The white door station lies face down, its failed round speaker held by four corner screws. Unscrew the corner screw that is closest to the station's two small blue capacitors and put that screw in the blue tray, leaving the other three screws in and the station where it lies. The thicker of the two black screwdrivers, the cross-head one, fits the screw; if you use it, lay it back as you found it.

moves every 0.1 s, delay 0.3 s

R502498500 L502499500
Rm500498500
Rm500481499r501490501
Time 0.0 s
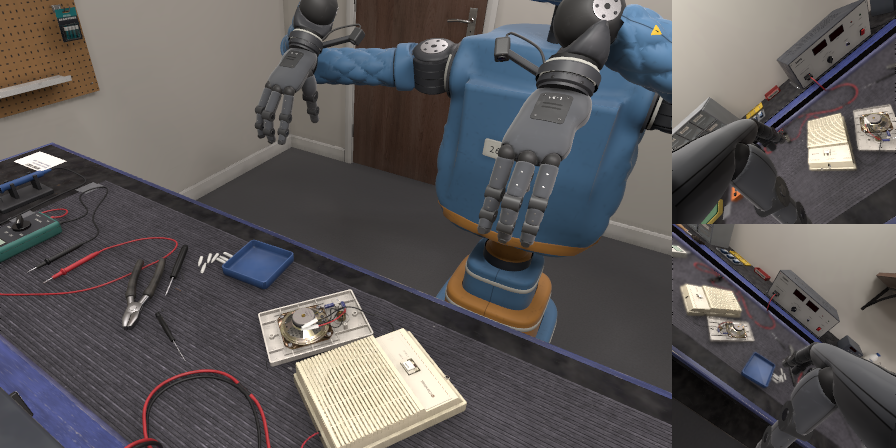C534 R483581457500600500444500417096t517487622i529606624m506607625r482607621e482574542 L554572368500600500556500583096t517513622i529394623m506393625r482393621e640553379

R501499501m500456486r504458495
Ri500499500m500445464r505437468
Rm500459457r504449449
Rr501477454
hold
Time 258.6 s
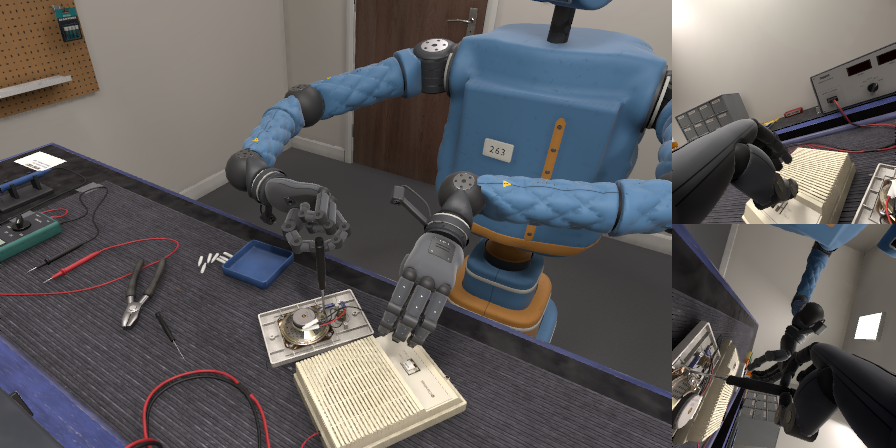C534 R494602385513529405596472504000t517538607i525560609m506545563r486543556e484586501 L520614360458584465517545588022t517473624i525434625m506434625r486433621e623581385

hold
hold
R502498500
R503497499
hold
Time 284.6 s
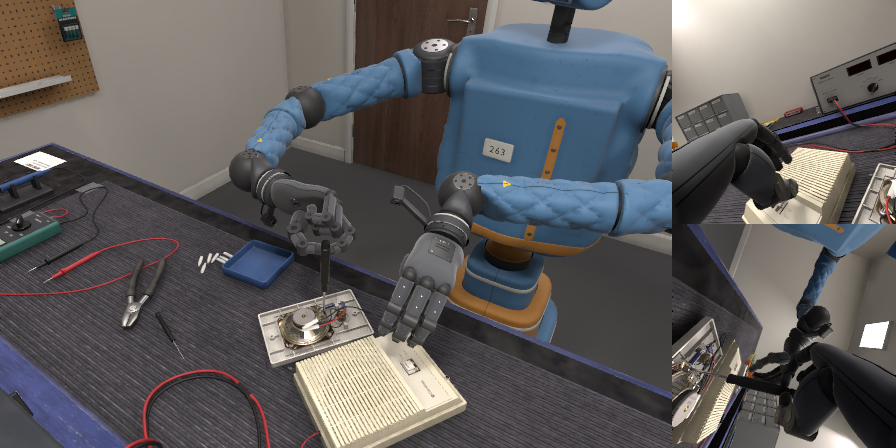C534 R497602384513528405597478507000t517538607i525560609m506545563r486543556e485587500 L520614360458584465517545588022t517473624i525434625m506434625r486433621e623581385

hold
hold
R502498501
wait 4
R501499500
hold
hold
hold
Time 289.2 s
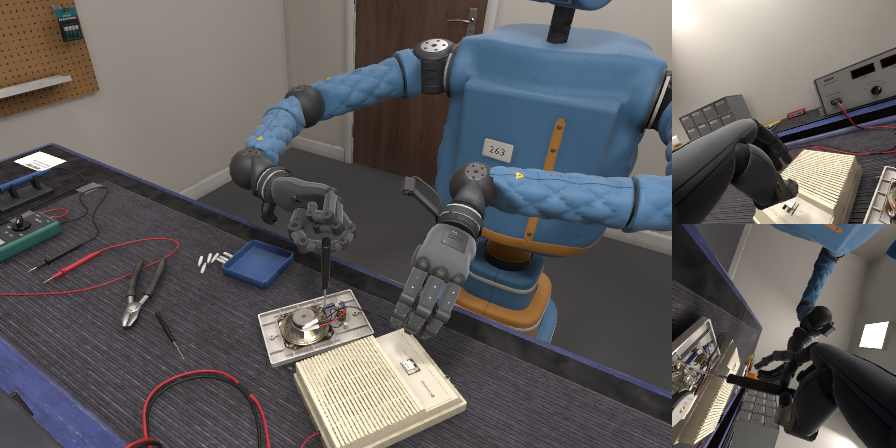C534 R497600384513528405597478507000t517538607i525560609m506545563r486543556e484586501 L525609360458584465517545588022t517473624i525434625m506434625r486433621e626579383

R499482504499515499500 L542472509504503494500e534482489
R498489505499517499500 L543474512505505492500
R498493505499518499500t501506497i500494497r500500501 L543477514506506490500
R498494504499518499500 L543478516506506490500
R499496503500518499500 L543478516506506490500
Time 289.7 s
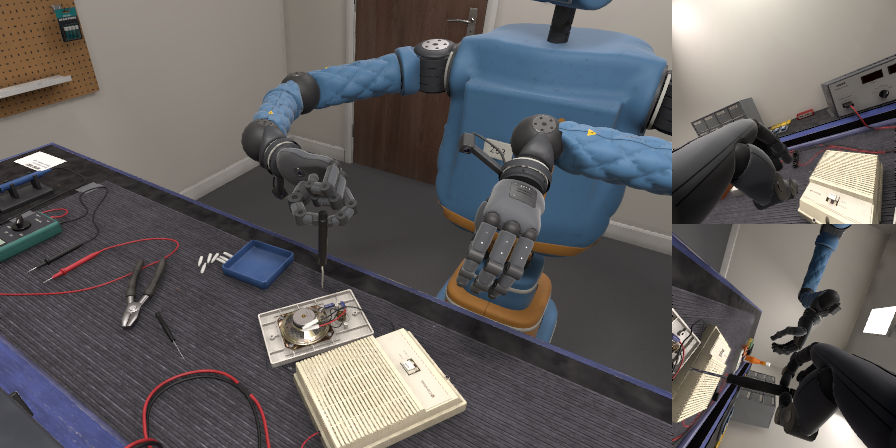C534 R495590385496527404597477489000t517538607i525560609m506545563r486543556e482581507 L546593363462587470522540589022t517473624i525434625m506434625r486433621e643569376

R500496502500518499500 L544478515506506489500e531482500
R501496502499518500500 L544479515507506489500e530481502
R502497502499518500500 L543478516507506490500
R501499502500518498500t501508496i499492496 L543479516506507490500
R501499502500518497500t502509495i499491495 L543479515506507489500
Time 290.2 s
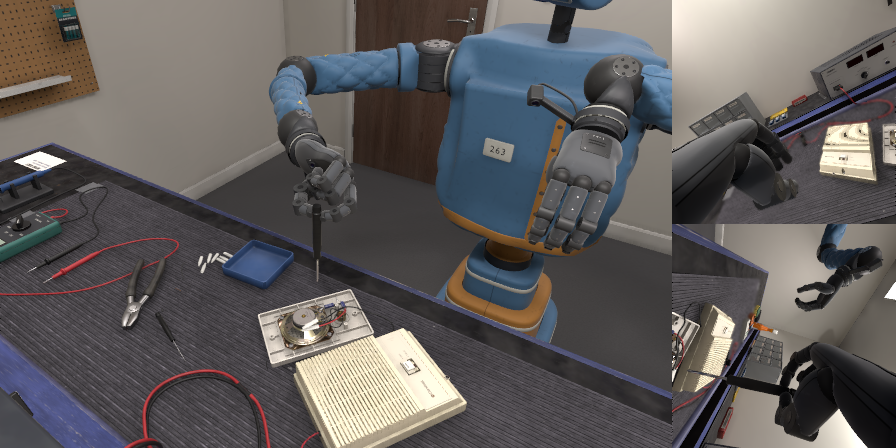C534 R493588387464527411587475457000t517538607i525560609m506545563r486543557e480574516 L570582371476596483538526589022t517473624i525434625m506434625r486433621e662560374

R500501504501517495500t502510495i499490494 L541480515506506490500
R499503506501517493500t503512494i499489493 L538481515506505491500
R498503507500516491500t502510495i499490494 L532484513505505492500
R498503507499515490500t502506497i500493496r500500499 L524487510504504493500
R498504507499515489500i500494497 L514492506
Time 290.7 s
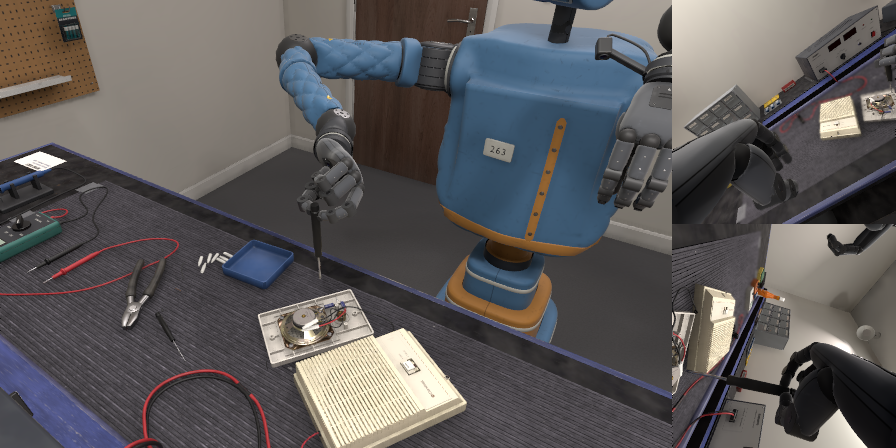C534 R492588389439531427566470431000t517538607i525560609m506545563r486543557e481562513 L593572379492600495551508585022t517473624i525434625m506434625r486433621e678553376

R497505507500514489500
R497505508500513488500t502505497
R497504508499513488500
R496504509498513488500e502500492
R496504509499513487500
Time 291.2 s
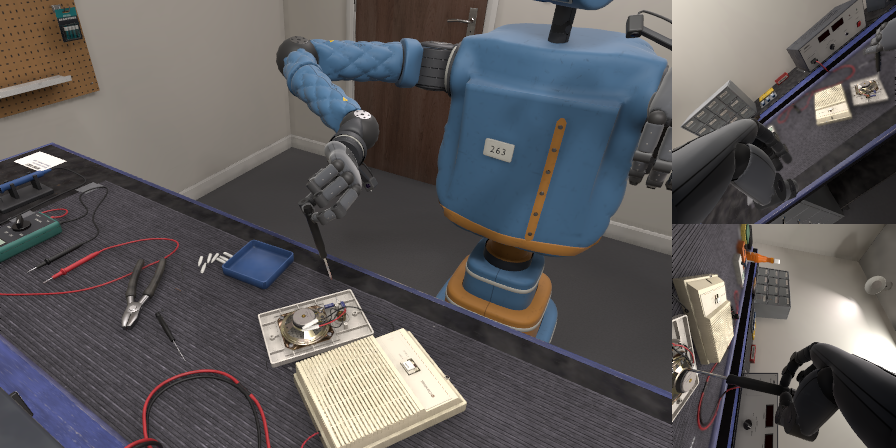C534 R490592393429542444541460418000t517538607i525560609m506545563r486543556e481563509 L602568383500600500555500583022t517473624i525434625m506434625r486433621e683551378

R497504509499513487500
R497505508499513487500
R496505508499513488500
R495505509499513488500
R495506509499513488500
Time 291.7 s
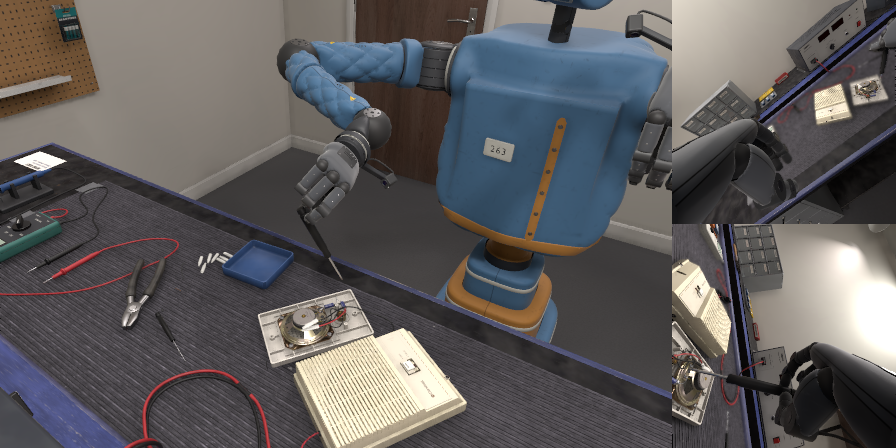C534 R488596398430560462505452413000t517538607i525560609m506545563r486543556e482563506 L602568383500600500555500583022t517473624i525434625m506434625r486433621e683551378

R496506509499513487500
R496507509499513487500
R495507508499513488500
R495508509499513488500e501500496
R495509509499513487500
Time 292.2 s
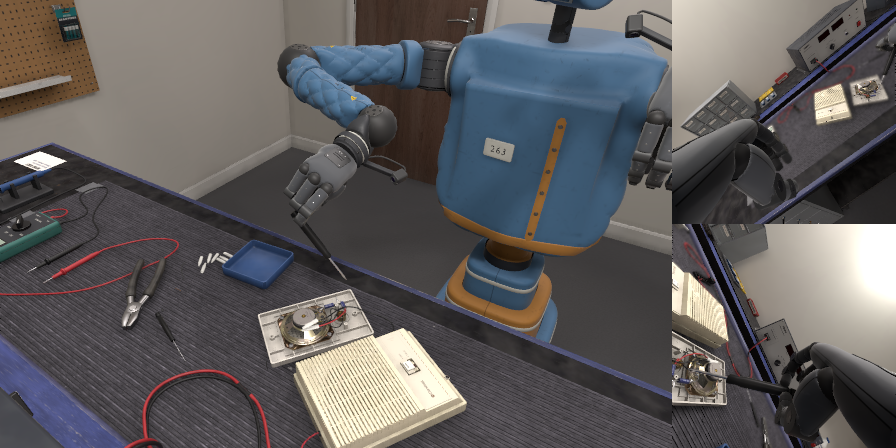C534 R485600403439576477472453416000t517538607i525560609m506545563r486543556e482566503 L602568383500600500555500583022t517473624i525434625m506434625r486433621e683551378

R494510509499513487500
R495511509499513487500
R495511509499513488500
R494512510499513488500
R494512510499512487500
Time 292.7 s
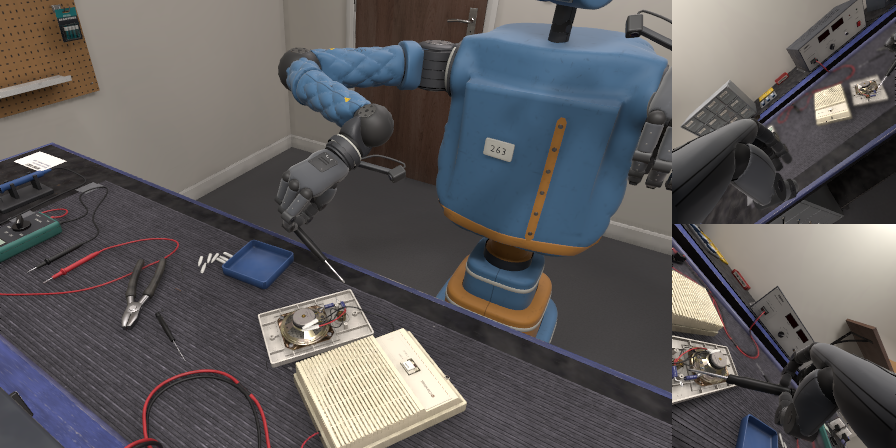C534 R483606407453588488445460427000t517538607i525560609m506545563r486543556e483567502 L602568383500600500555500583022t517473624i525434625m506434625r486433621e683551378

R494512510499512487500
R495513509499513488500
R495513509499513488500
R495513510499513487500
R494512510498513487500
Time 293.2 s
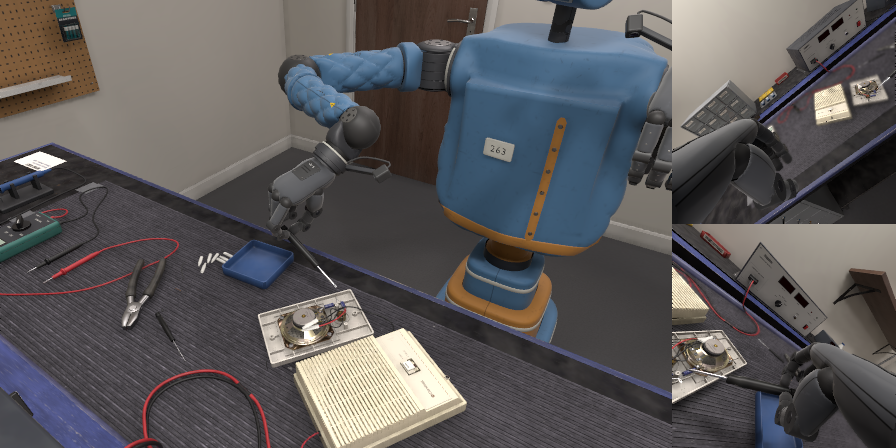C534 R480615413476597495419477446000t517538607i525560609m506545563r486543556e482571503 L602568383500600500555500583022t517473624i525434625m506434625r486433621e683551378

R494513510499513488500e499504504
R495512509499512489500
R497506506499507493500
R500501503500502497500
hold
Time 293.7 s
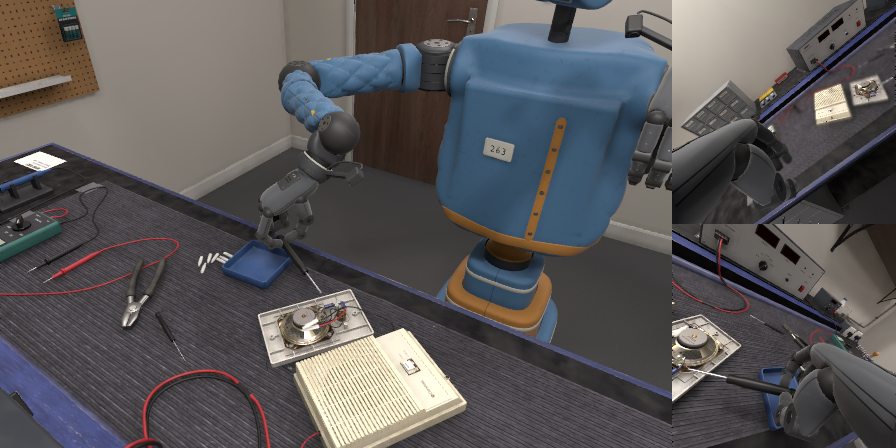C534 R478623418499600496405497468000t517538607i525560609m506545563r486543556e482574504 L602568383500600500555500583022t517473624i525434625m506434625r486433621e683551378

hold
R501500500
R501502500499500500500
R501503500
R501502500499500500500
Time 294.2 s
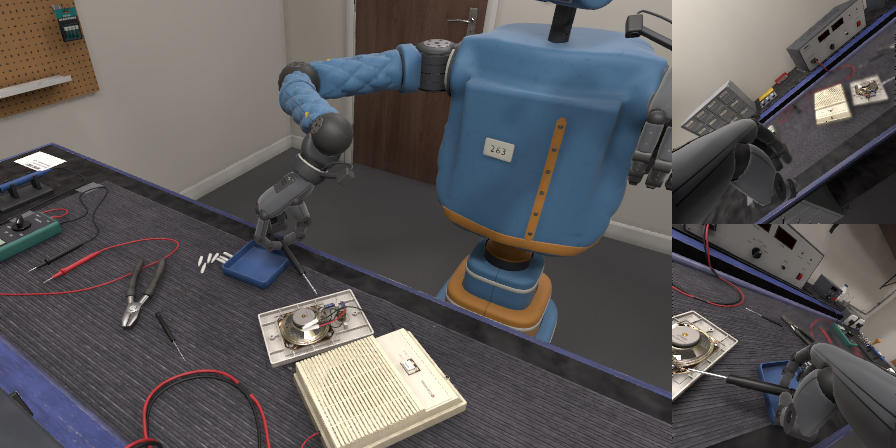C534 R477624419503600496404502472000t517538607i525560609m506545563r486543556e482575505 L602568383500600500555500583022t517473624i525434625m506434625r486433621e683551378

R501502499499500499500
R501502499
R501503500499500500500
R501503500499500500500
R501502500
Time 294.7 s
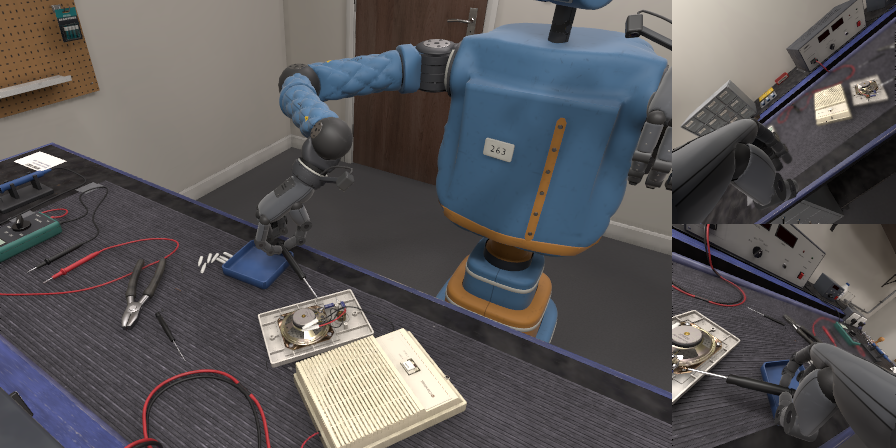C534 R477626418504600494404502472000t517538607i525560609m506545563r486543556e482576505 L602568383500600500555500583022t517473624i525434625m506434625r486433621e683551378

R501501499499500500500
R502501499
R502501499
R502500499
R502500499
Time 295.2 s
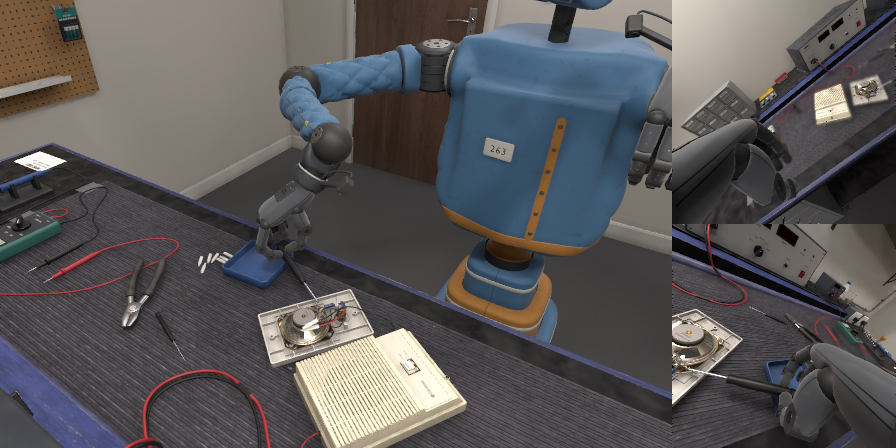C534 R478628417504600493404502472000t517538607i525560609m506545563r486543556e482577505 L602568383500600500555500583022t517473624i525434625m506434625r486433621e683551378

R502500499
R502500499
hold
hold
hold
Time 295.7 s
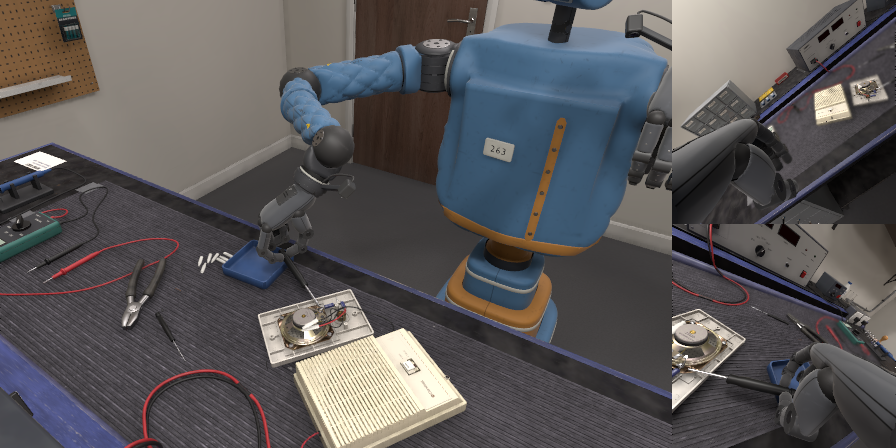C534 R478629416504600493404502472000t517538607i525560609m506545563r486543556e482578504 L602568383500600500555500583022t517473624i525434625m506434625r486433621e683551378

hold
R501499500
R501499499
R502499499
hold
R501499500
R501499500t501505498i499493496
R501499500
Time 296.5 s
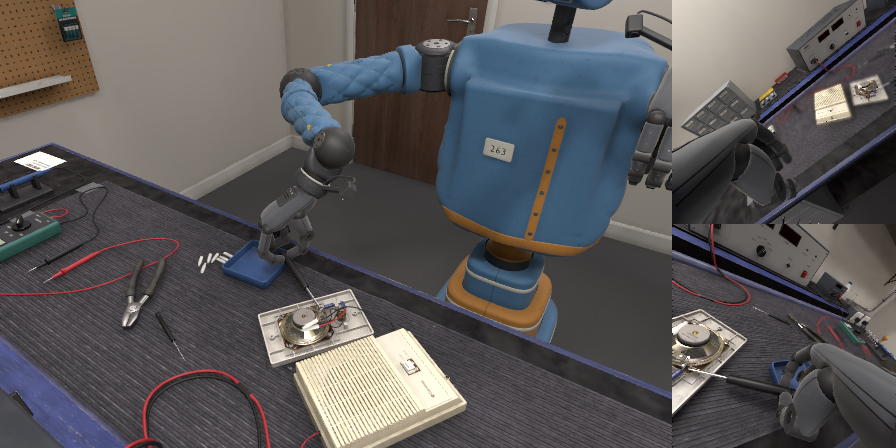C534 R479629415504600493404502472000t517538607i525560609m506545563r486543556e482578503 L602568383500600500555500583022t517473624i525434625m506434625r486433621e683551378

R502499499
hold
R501499500
R501499500
R502498499
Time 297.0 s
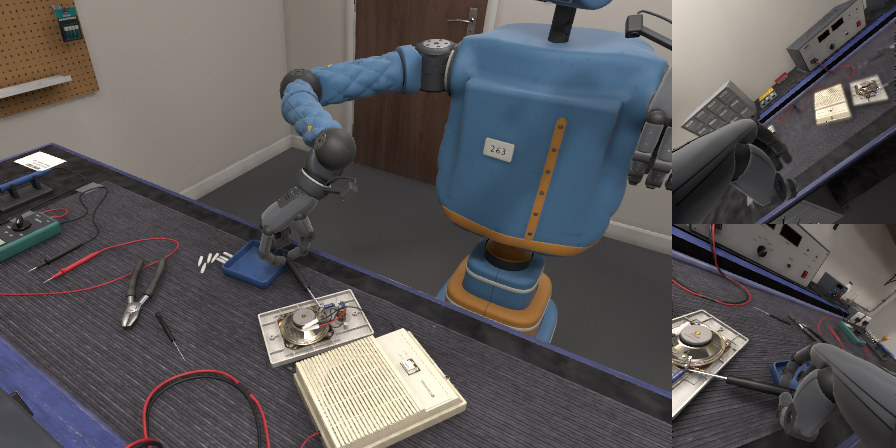C534 R479630415504600493404502472000t517538607i525559609m506545563r486543556e483578502 L602568383500600500555500583022t517473624i525434625m506434625r486433621e683551378

hold
R502498500
R502499500
hold
hold
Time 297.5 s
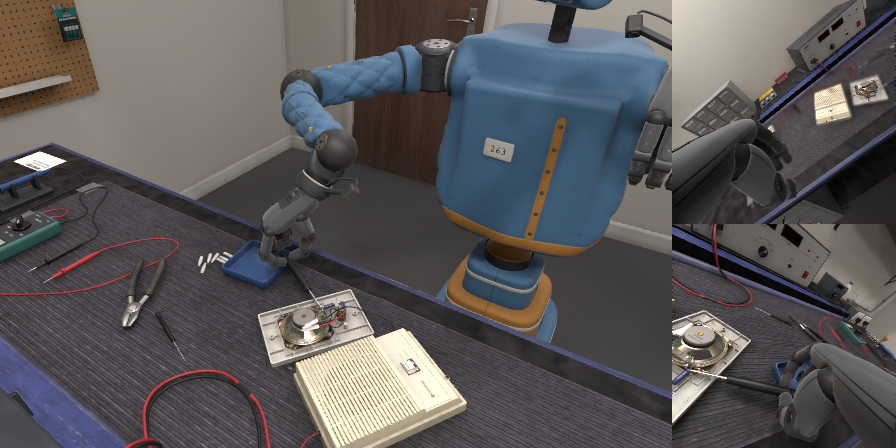C534 R480630414504600493404502472000t517538607i525559609m506545563r486543556e483578502 L602568383500600500555500583022t517473624i525434625m506434625r486433621e683551378

hold
R499499500499499499500
R498499498499498499500
R498500498
R500499498499498500500
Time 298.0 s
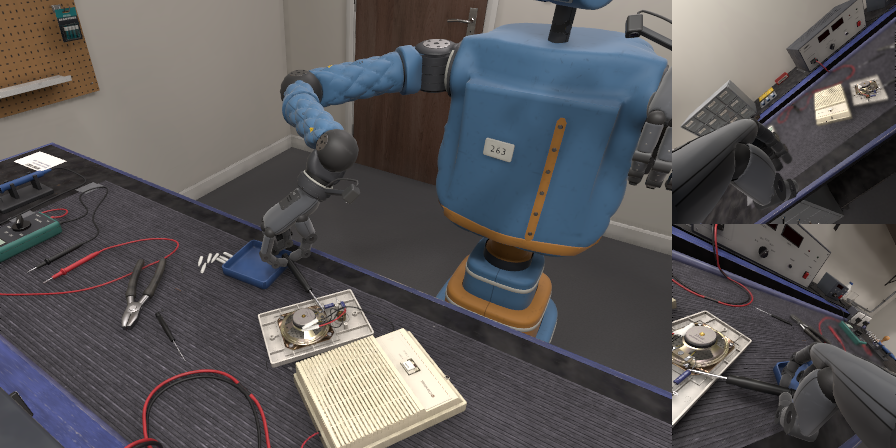C534 R480630413504600493404502472000t517538607i525559609m506545563r486543556e483578501 L602568383500600500555500583022t517473624i525434625m506434625r486433621e683551378

R500499498499497500500
R499499499
R499499499499499500500
R500499499499498500500
R501499499
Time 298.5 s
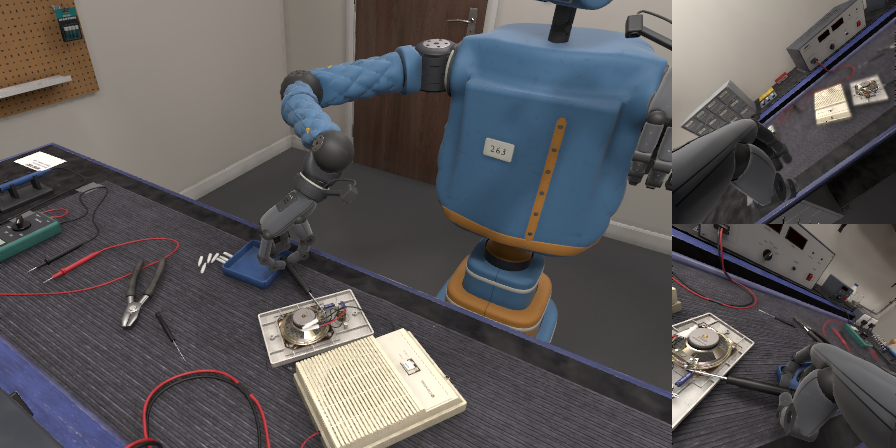C534 R479630412506599492405503468000t517538607i525559609m506545563r486543556e483579502 L602568383500600500555500583022t517473624i525434625m506434625r486433621e683551378

R501499499500499499500
hold
hold
hold
hold
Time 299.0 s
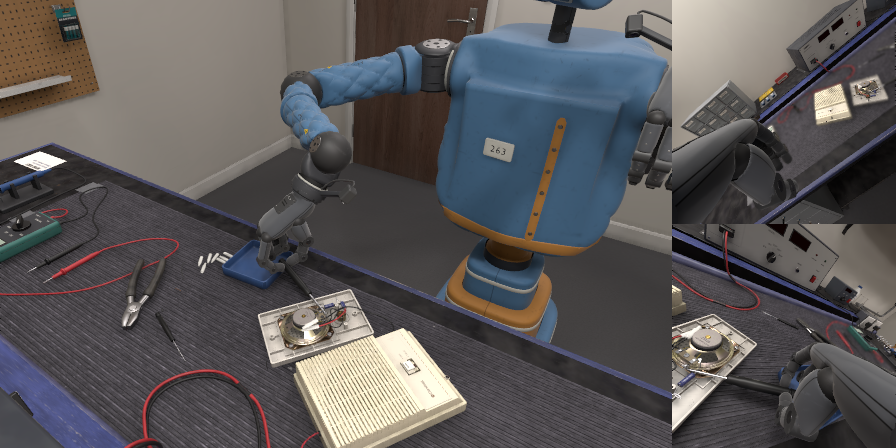C534 R479631411507599491406503466000t517538607i525559609m506545563r486543556e483579502 L602568383500600500555500583022t517473624i525434625m506434625r486433621e683551378

R500497503500500501500
R499496505501501501500
R499496505501501501500
R499496505501501501500
R499495505502502502500
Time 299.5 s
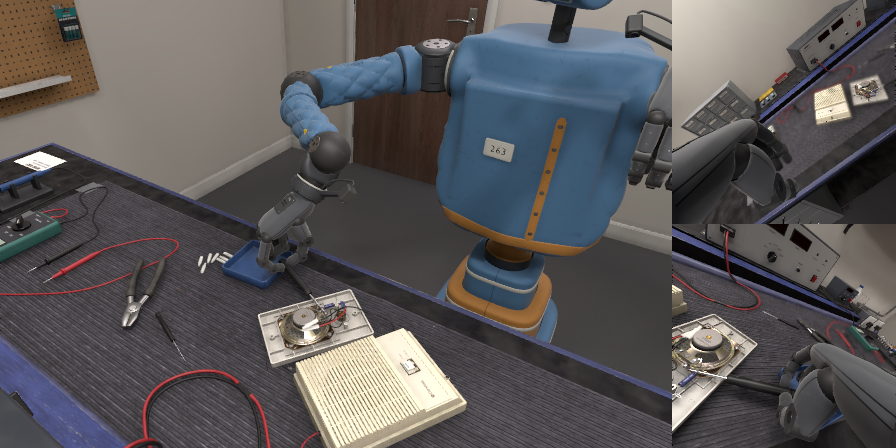C534 R479630411507599491406503466000t517538607i525559609m506545563r486543556e483579502 L602568383500600500555500583022t517473624i525434625m506434625r486433621e683551378

R500494505503502502500
R501494504503501502500
R501494503503501502500
R502492502504501503500e502492491
R503490501505502503500
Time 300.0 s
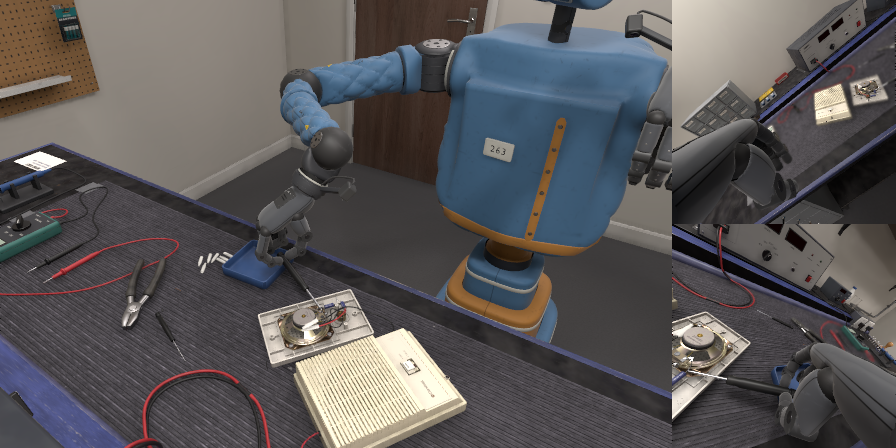C534 R478629414504600494405502469000t517538607i525559609m506545563r486543556e483578502 L602568383500600500555500583022t517473624i525434625m506434625r486433621e683551378

R504488500506503503500
R505488500506502504500
R506488499507502504500
R507489498507503504500
R508489497507504504500
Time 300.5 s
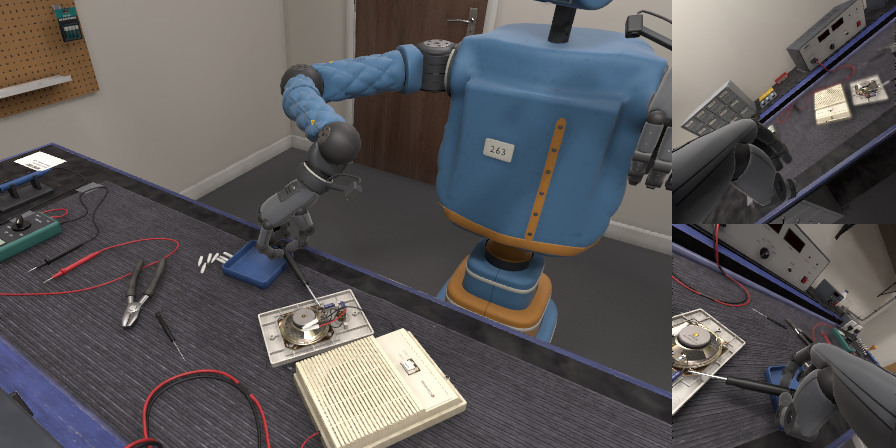C534 R479625414499600503404500472000t517538607i525559609m506545563r486543556e484574497 L602568383500600500555500583022t517473624i525434625m506434625r486433621e683551378

R507489497507504504500
R506491497506503504500
R506493496506502504500
R506493495506502504500e511493482
R506494495506502503500e512490481
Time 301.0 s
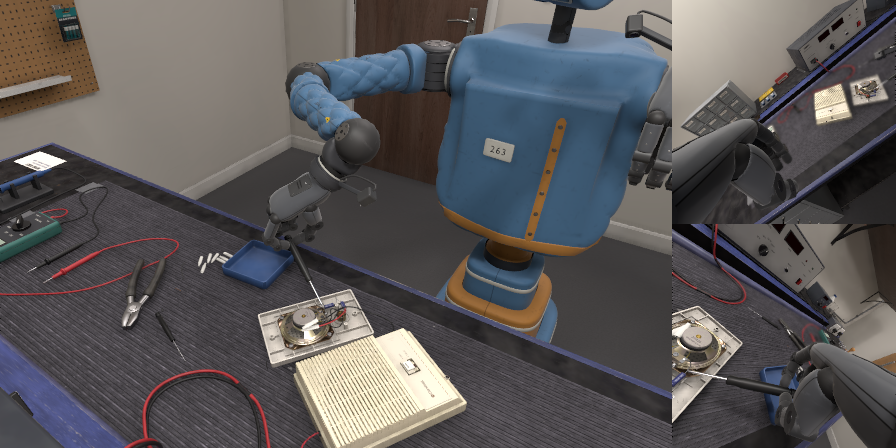C534 R482619413492598516403496477000t517538607i525559609m506545563r486543556e488571488 L602568383500600500555500583022t517473624i525434625m506434625r486433621e683551378

R505496497504501502500e509493486
R503499498e505494493
R501501499501500500500e504495495
R501500499e504495495
hold
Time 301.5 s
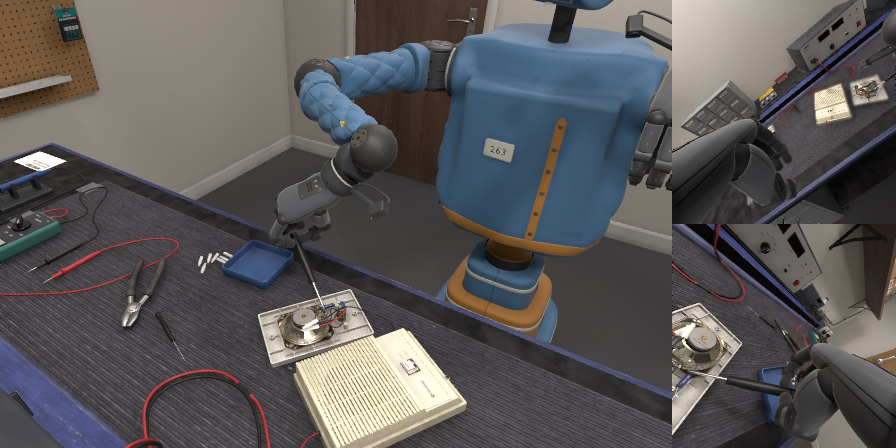C534 R484616411487595527402492480000t517538607i525559609m506545563r486543556e493567479 L602568383500600500555500583022t517473624i525434625m506434625r486433621e683551378

hold
hold
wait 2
Rt503505498
R500499502
hold
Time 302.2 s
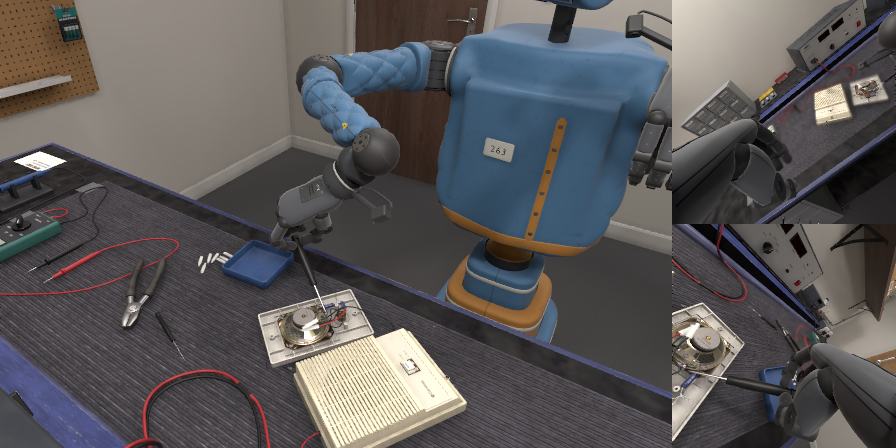C534 R485617410487595528402493480000t517538607i525559609m506545563r486543556e494565478 L602568383500600500555500583022t517473624i525434625m506434625r486433621e683551378

hold
hold
hold
R502499502
hold
R502499502e502495497
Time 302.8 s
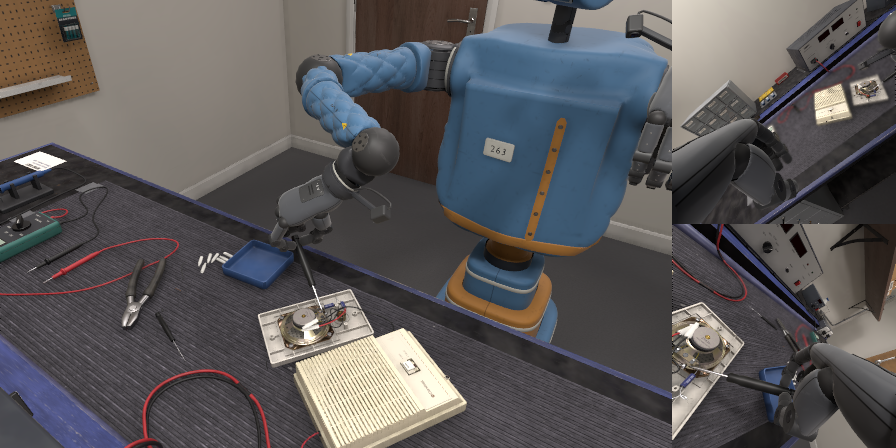C534 R485617410487595528402493480000t518537608i525559609m506545563r486543556e494565478 L602568383500600500555500583022t517473624i525434625m506434625r486433621e683551378

R502499501e503493496
R501499500e503496496
R501500500e502498498
R501501501
hold
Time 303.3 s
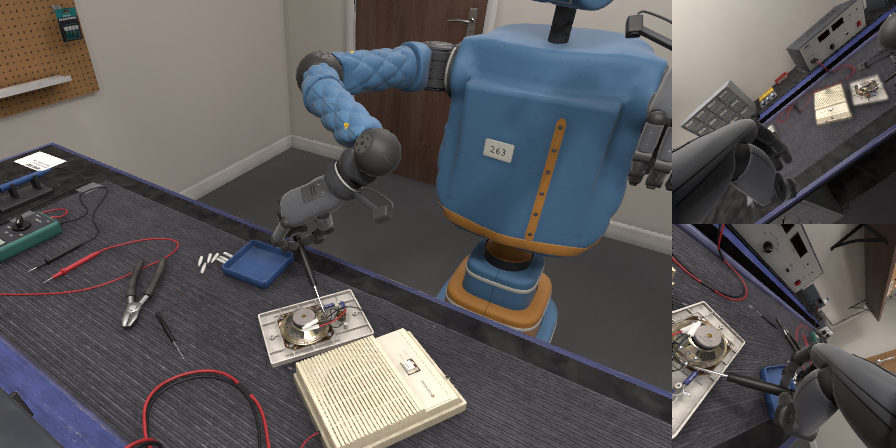C534 R485618410487595528402493480000t518537608i525559609m506545563r486543556e494563478 L602568383500600500555500583022t517473624i525434625m506434625r486433621e683551378

hold
hold
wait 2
R500500501499500500500
R501500501
R501500502499500500500
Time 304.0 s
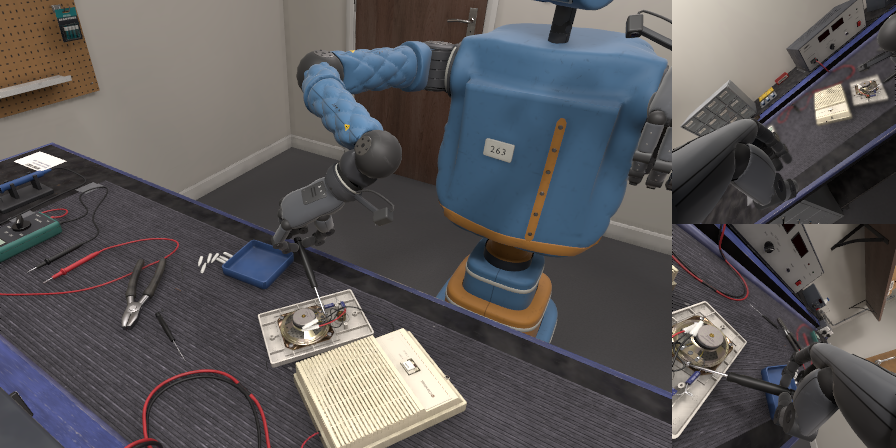C534 R486618410487595528402493480000t518537608i525559609m506545563r486543556e494563477 L602568383500600500555500583022t517473624i525434625m506434625r486433621e683551378

R501501502498500499500
R501502501497500498500
R501502501497500498500
R500502501497500499500
R500502501497501499500
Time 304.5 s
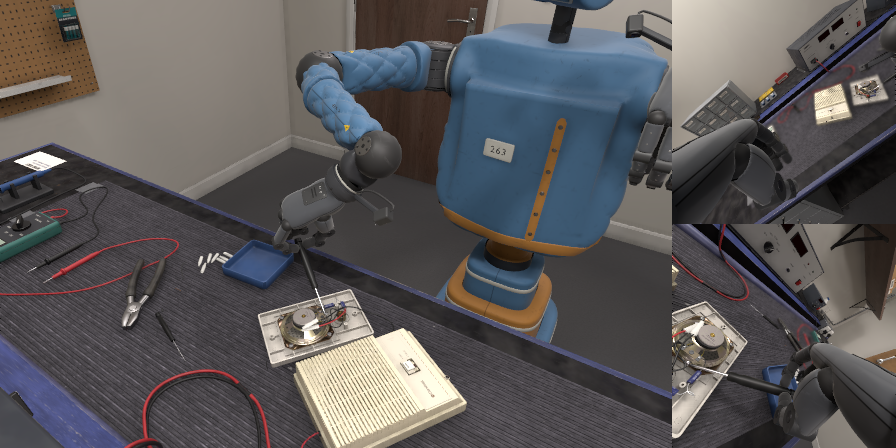C534 R486619410488596526402493480000t518537608i525559609m506545563r486543556e494563478 L602568383500600500555500583022t517473624i525434625m506434625r486433621e683551378

R501501501497501499500
R502500501498501499500
R501500501498501499500
R501501501498500499500t501506498
R501501501498500499500
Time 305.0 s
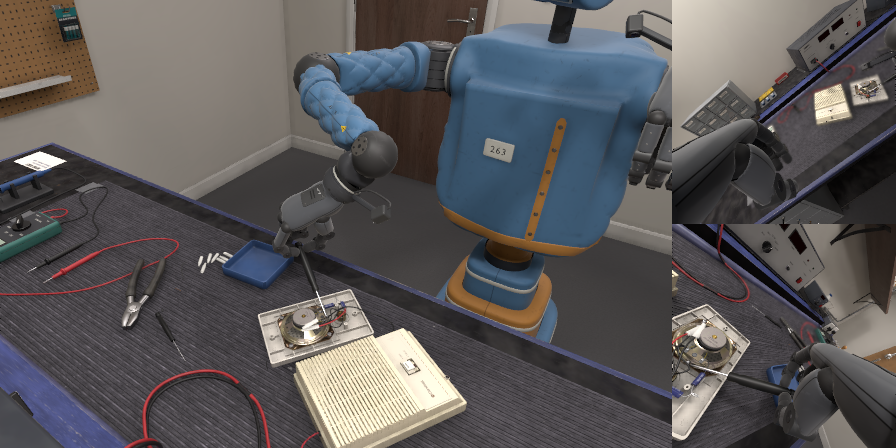C534 R486621410490597520402494481000t518537608i525559609m506545563r486543556e492565480 L602568383500600500555500583022t517473624i525434625m506434625r486433621e683551378

hold
R501499502
hold
hold
R500500501499500500500
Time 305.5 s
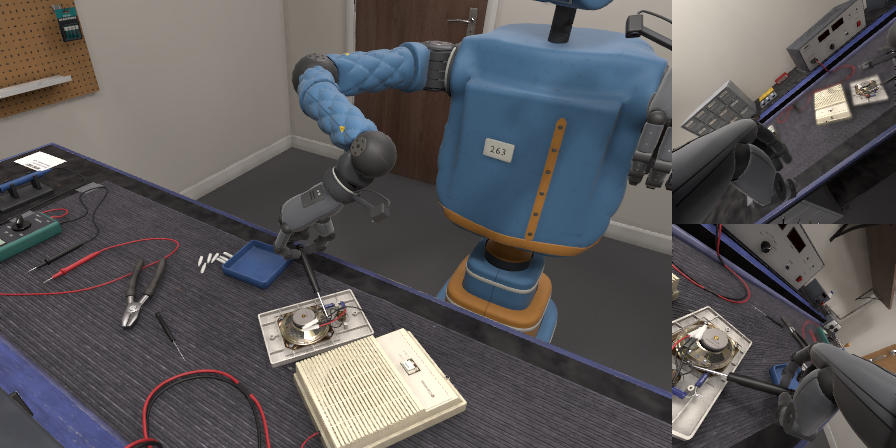C534 R486622410492598518402495482000t518538608i525559609m506545563r486543556e492565481 L602568383500600500555500583022t517473624i525434625m506434625r486433621e683551378

R500501500497500499500
R501502500497500498500
R501502501497501499500
R501501501498501499500
R501500501498500499500
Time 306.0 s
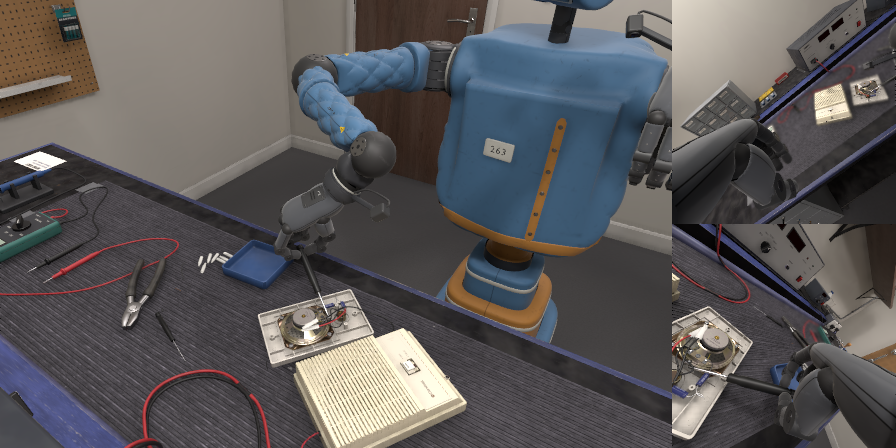C534 R487622409493598516402495482000t517538608i525559609m506545563r486543556e491566482 L602568383500600500555500583022t517473624i525434625m506434625r486433621e683551378

R501500501498500499500
R501501501498501499500
R501501500
R501500500498501500500
hold
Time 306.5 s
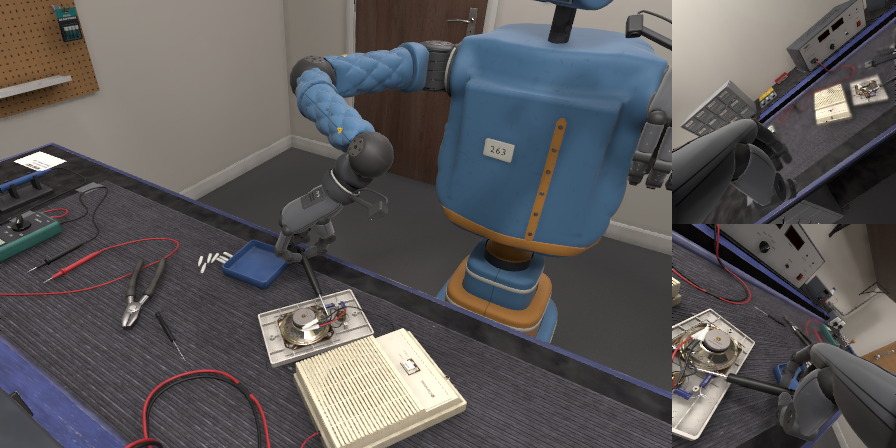C534 R487624409495599512402497483000t517538608i525559609m506545563r486543556e490567483 L602568383500600500555500583022t517473624i525434625m506434625r486433621e683551378

R501499501
hold
hold
hold
hold
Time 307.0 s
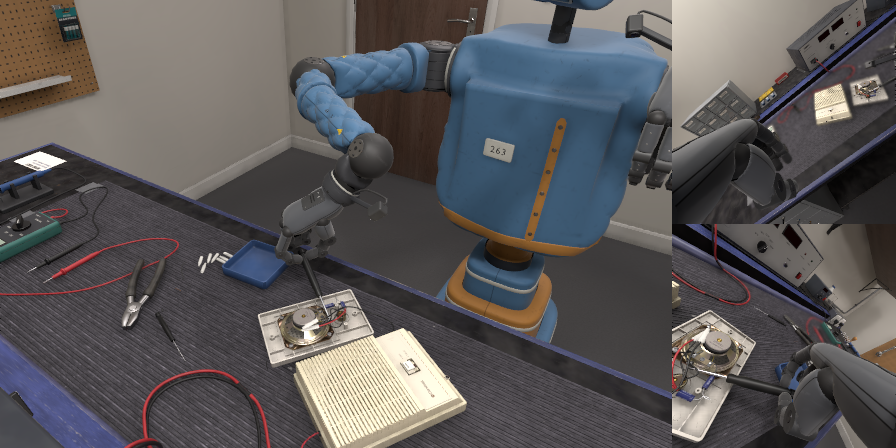C534 R487624409496599509401497484000t517538608i525559609m506545563r486543556e490568483 L602568383500600500555500583022t517473624i525434625m506434625r486433621e683551378

R500498502
hold
R499497503
hold
R500498503
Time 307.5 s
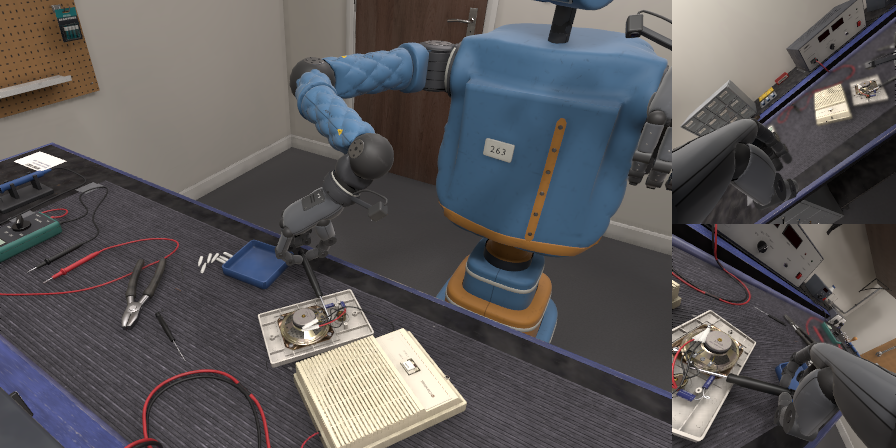C534 R487624409496599509401497484000t517538608i525559609m506545563r486543556e490568483 L602568383500600500555500583022t517473624i525434625m506434625r486433621e683551378

R500498502
hold
R499497501
hold
R499498501
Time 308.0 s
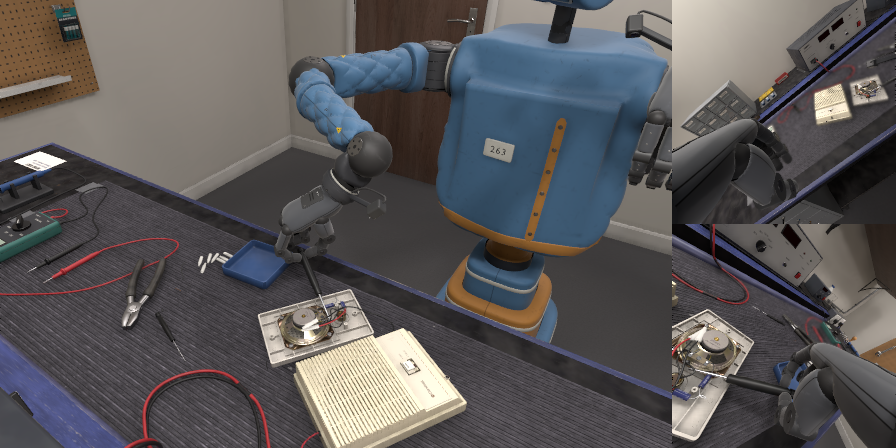C534 R487624410496599509401497484000t517538608i525559609m506545563r486543556e490567484 L602568383500600500555500583022t517473624i525434625m506434625r486433621e683551378

R500498500
hold
R501499500
R501499500
hold
